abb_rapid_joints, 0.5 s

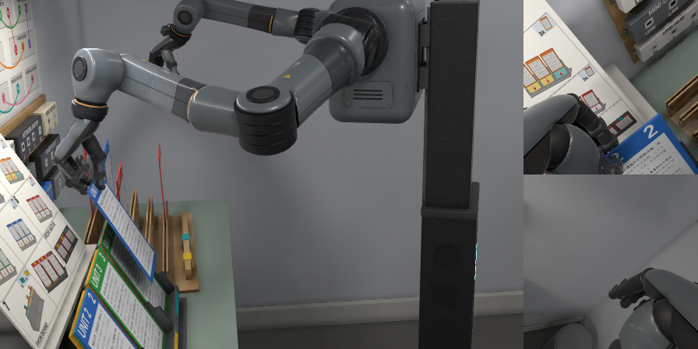R joints 58 61 -34 61 -127 71 -149, 723 -394 357, 0 0 -100, 91 -42 0, 96, tips 17 -13 122, 29 106 123, 6 107 125, -18 107 121. L joints 16 71 -12 112 64 -89 48, 519 395 291, -34 -14 -93, -88 -31 36, 0, tips 16 -39 123, 24 -53 124, 6 -52 124, -13 -42 57. Torso joints 767. Base. Camera -176 1572 689, 29 -92 -28, -96 -29 -4
T_ROB_R: MoveAbsJ [57.7,61.0,-34.2,61.3,-127.5,71.1,-148.7], vmax, fine, tool0;
T_ROB_R: g_MoveTo 96.0;
T_ROB_R: Set_thumb [16.9,-12.7,121.9];
T_ROB_R: Set_index [29.1,106.0,123.5];
T_ROB_R: Set_middle [5.6,107.0,124.6];
T_ROB_R: Set_ring [-18.0,106.8,121.1];
T_ROB_L: MoveAbsJ [15.7,71.4,-11.6,111.6,64.1,-88.8,48.0], vmax, fine, tool0;
T_ROB_L: g_MoveTo 0.0;
T_ROB_L: Set_thumb [16.4,-39.4,122.7];
T_ROB_L: Set_index [24.0,-52.9,124.5];
T_ROB_L: Set_middle [5.6,-52.0,124.0];
T_ROB_L: Set_ring [-13.5,-41.9,56.9];
Set_torso [767.1];
Set_base [0.0,0.0,0.0];

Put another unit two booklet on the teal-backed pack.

T_ROB_L: MoveAbsJ [15.7,71.4,-11.9,111.1,63.5,-88.6,47.8], vmax, fine, tool0;
T_ROB_L: Set_thumb [21.7,-70.6,106.1];
T_ROB_L: Set_index [23.0,-35.6,116.2];
T_ROB_L: Set_middle [5.6,-36.5,114.4];
T_ROB_L: Set_ring [-13.4,-42.4,56.4];
Set_base [0.1,0.1,0.0];
